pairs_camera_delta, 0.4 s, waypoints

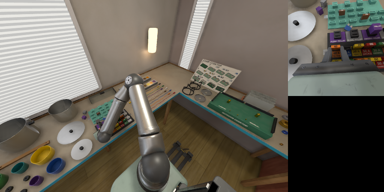R -337 269 766, -46 14 88, 77 -44 47, 27. Base. Camera 773, 0 -73 -68

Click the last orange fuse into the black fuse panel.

position x=+0 y=+9 z=+9 rotation rx=-0.1 ry=+0.1 rz=-0.1 grip=-27 | base forward=+0 left=+0 turn_left=+0.0
